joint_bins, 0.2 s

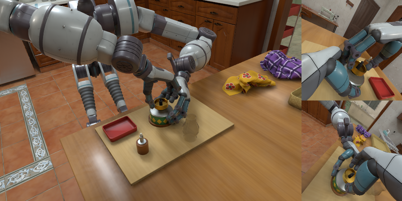R joints 154 19 -121 99 -35 37 131, 662 142 920, 0 0 -100, -13 99 0, 56, tips 22 21 153, 34 98 154, 9 98 154. L joints 55 67 -32 131 45 -30 94, 658 149 867, 17 -87 -47, -98 -19 -1, 84, tips 22 -7 153, 30 -111 154, 6 -111 154. Torso joints 294. Base. Camera 1278 -120 1388, -77 28 -57, 38 92 -7

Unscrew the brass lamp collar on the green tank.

128 128 128 128 128 127 128 125 128 126 128 128 128 128 128 128 128 128 128 128 128 128 128 128 148 128 128 128 128 128 128 128 128 128 128 128 128 128
